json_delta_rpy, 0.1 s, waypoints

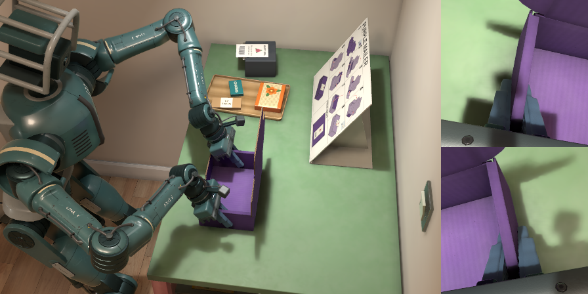R 536 -122 33, 54 1 -84, -2 -100 -3, 10. L 538 108 30, 53 0 -85, -1 -100 0, 9. Base. Camera 713 -1127 1391, -13 68 -72, 99 15 -3

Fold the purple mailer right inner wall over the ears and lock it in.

{"right": {"position": {"x": 2.3, "y": -1.7, "z": 2.0}, "rotation": {"roll": -0.3, "pitch": 0.7, "yaw": -0.9}, "grip": 0.05}, "left": {"position": {"x": 0.0, "y": -1.1, "z": -0.2}, "rotation": {"roll": 0.2, "pitch": 0.1, "yaw": -1.1}, "grip": 0.06}, "base": {"forward": -0.3, "left": 0.3, "turn_left": 0.0}}
